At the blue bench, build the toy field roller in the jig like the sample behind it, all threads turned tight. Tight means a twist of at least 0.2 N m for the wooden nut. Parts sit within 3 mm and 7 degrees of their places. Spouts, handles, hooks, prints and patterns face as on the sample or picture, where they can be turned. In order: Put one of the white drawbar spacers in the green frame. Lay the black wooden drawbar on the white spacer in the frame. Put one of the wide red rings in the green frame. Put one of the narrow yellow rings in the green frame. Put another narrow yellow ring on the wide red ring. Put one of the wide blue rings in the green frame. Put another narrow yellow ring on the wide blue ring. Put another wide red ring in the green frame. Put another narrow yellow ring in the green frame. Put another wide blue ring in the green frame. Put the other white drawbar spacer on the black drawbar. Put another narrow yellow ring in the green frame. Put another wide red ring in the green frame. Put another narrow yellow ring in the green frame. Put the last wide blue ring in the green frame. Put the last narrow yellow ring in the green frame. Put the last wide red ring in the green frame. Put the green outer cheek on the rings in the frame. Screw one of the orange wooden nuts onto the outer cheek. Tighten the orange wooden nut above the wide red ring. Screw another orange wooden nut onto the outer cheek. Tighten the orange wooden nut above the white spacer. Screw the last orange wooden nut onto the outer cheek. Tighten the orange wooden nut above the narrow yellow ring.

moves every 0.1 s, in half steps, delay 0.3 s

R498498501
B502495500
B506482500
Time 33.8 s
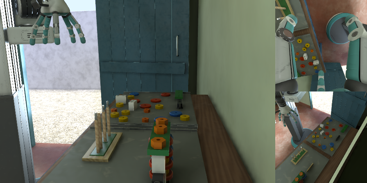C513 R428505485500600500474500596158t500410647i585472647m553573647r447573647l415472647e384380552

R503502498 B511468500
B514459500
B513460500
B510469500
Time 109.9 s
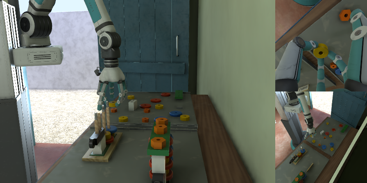C513 R472568505500600500599500487034t500475645i594470643m515520646r485520646l406469643e427419532

R500454407
R501462405
R500470403
R500478403
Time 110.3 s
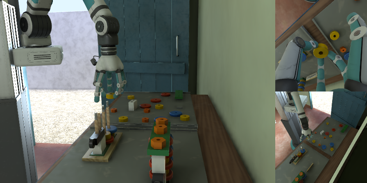C513 R473556486500600500599500487034t500475645i589471645m514520646r485520646l411471645e420416528

R500486410
R501494431
R500496455
R499498479
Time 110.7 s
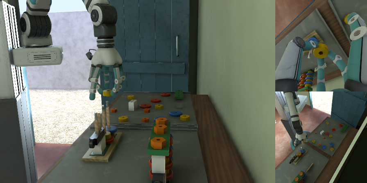C513 R473548461500600500599500487034t500475645i589471645m514520646r485520646l411471645e419422517

hold
hold
Rt500506498m496494497r505494497
hold
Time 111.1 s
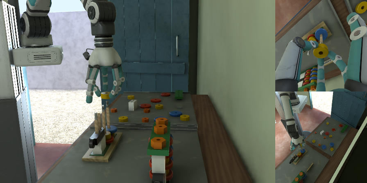C513 R474548452500600500599500487034t500475645i589471645m514520646r485520646l411471645e420424514

hold
hold
R499496503
hold
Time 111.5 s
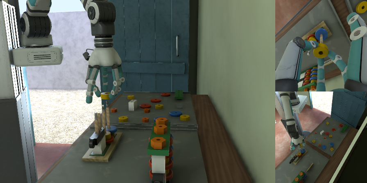C513 R474548453500600500599500487033t500475646i589471645m515519646r485519646l411471645e420424514

hold
hold
R499508503
R500516504
R500520504
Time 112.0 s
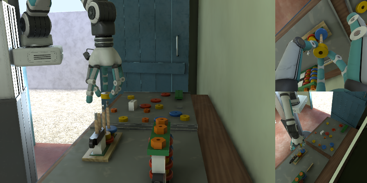C513 R474548453500600500599500487033t500475646i589471645m515519646r485519646l411471645e420424514

R499520503
R498526501
R498534501
R498544501
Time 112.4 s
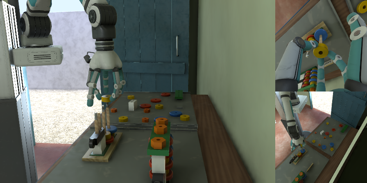C513 R474551453500600500599500487033t500475646i589471645m515519646r485519646l411471645e421426513

R498554501
R498560501
R498560504
R498548504
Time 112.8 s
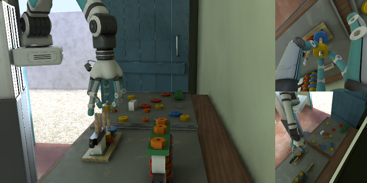C513 R474561453500600500599500487033t500475646i589471645m515519646r485519646l411471645e424432509

R498530501
R498512501
hold
hold
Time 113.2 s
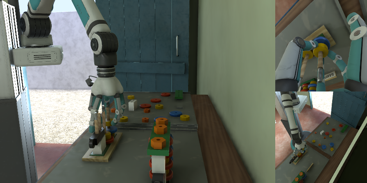C513 R474572453500600500599500487033t500474646i589471645m515519646r485519646l411471645e427437507

R498498501
hold
Rt500504499m498497499r502497499
R498498501t500499500m500499500r500499500
R498500501m500501500r500501500
Rm500501500r500501500
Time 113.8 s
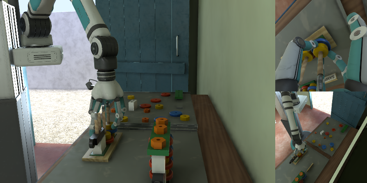C513 R474574453500600500599500487033t500474646i589471645m515519646r485519646l411471645e427438506

R498488501t500500499m501501500r499501500
R498470501t500499500i502499499m501502500r499502500l498500499
R499444503t500495500i504499498m503505500r496505500l496499498
R498420504t500491500i514496493m505508500r495508500l486496493
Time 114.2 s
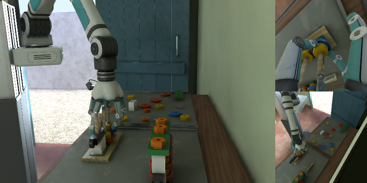C513 R474575453500600500599500487036t500473647i589471645m515520646r485520647l411471645e427438506

R500404507t500489500i514495492m506510500r494509500l486495492
R501402513t500489500i513496492m507510500r493510500l484495489
R510424539t500489500i511496491m507510500r493510500l489496491
R522464572501504502500i509497493m506508500r495508500l492497493
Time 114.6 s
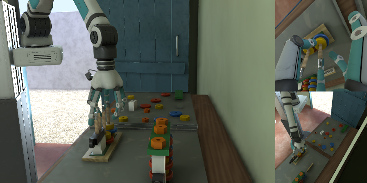C513 R474561453500600500599500487050t500466646i598468641m519526646r481526647l402468641e423429511

R530494592r497505500
R533510597500504500500i503499497l498499498
R531516597500506500500
R529520598502506499500l499500499
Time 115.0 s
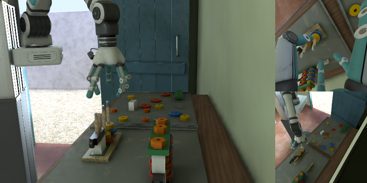C513 R478548464500600500599500485075t500454646i611464631m527537647r473537647l389464631e422421521

R531522597502504499500
R531526594502504499500
R530528592502504499500
R528528593500504500500
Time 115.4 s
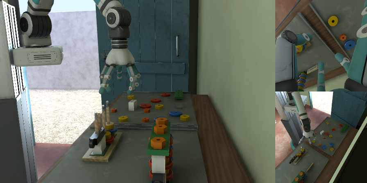C513 R485552486500600500598500481078t500453646i612463629m528538646r473538647l388463629e426419530

R529528595500504500500
R528528593502504499500
R528528593501504497500
R528528593502504499500
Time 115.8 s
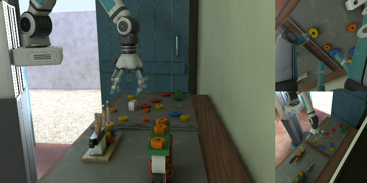C513 R491558504499600500598500478078t500453646i612463629m528538646r473538647l387463629e430420535

R530528592502504499500
R530528592500504500500
R527532587500504500500
R523544578502504499500
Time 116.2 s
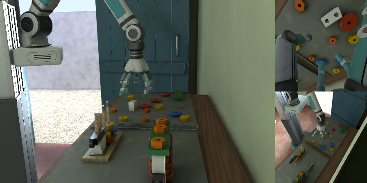C513 R498565525500600500597500475078t500453646i612463629m528538646r473538647l387463629e437423544

R517546553
R507542526
R503528508
hold
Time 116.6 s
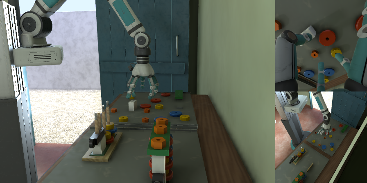C513 R505573545499600499596500472078t500453646i612463629m528538646r473538647l387463629e444428553

hold
hold
hold
R497500499
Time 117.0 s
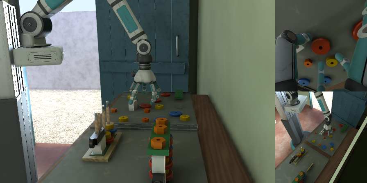C513 R506579548500600500596500472078t500453646i612463629m528538646r473538647l387463629e448433554

R497502499t500501500m499499500r501498500
R499512498t500505500m497496500r503495500
R499524498t500508500m495493500r505493500
R500524500t500510500m494491500r506491500
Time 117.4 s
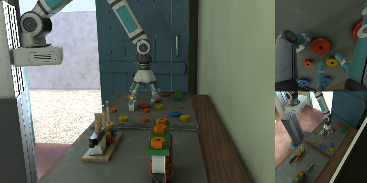C513 R506580548500600500596500472078t500453646i612463629m528538646r473538647l387463629e448433554

R500518500t500511500m493491500r507491500
R497508499t500502499m499498499r502498499l500500501
R497502499t500505498i497501503m497496498r503496498l502501502
Rt500508497i495502505m496495498r505493497l506502505
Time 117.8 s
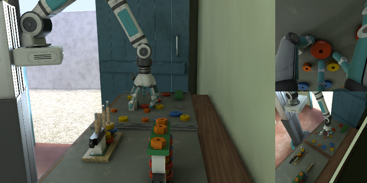C513 R506584548500600500596500472060t500463646i612463629m523531647r478530647l387463629e451436554

Ri494502505l506502505
Ri494502505l506502505
R497496499i494502505m497495498l506502505
R497478499i494502505l506502505
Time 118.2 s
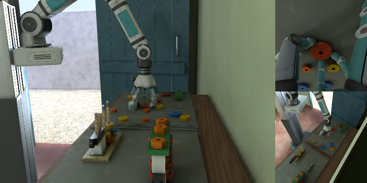C513 R506585548500600500596500472052t500467645i608465633m520528646r480528646l392465633e451437554

R499454498i494502504l506502504
R495426489i494502504l506502504
R489408476i494502504l507502504
R483412451500498500500i494502504l507502504
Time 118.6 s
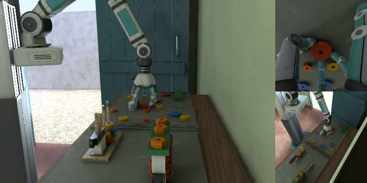C513 R506582548500600500596500472052t500467646i602467638m520527646r480528646l398467638e450436554

R476428428l507502504
R471448409500496500500i498501501l506502503
R467464400
R468470397498496501500
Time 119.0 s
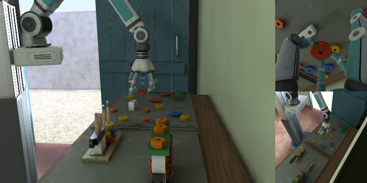C513 R503562538500600500596500473052t500466646i594469643m520527646r480528646l406470643e438422550

R466472398498494501500i499500500
R466472398
R466472398500496500500i498501501
R466472398i497501501
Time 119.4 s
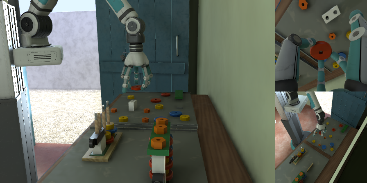C513 R497556518500600500597500476052t500466646i594470643m520527646r480528646l410471645e432419543

R463476398498496501500
R465480397498496501500
R465484397498496501500
R465486397498496501500
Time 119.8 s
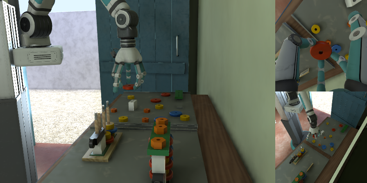C513 R489550492500600501598500479052t500466646i590471645m520527646r480528646l410471645e425418532

R465490397498496501500
R465494397500496500500
R465498399499496498500
R466498401497496499500
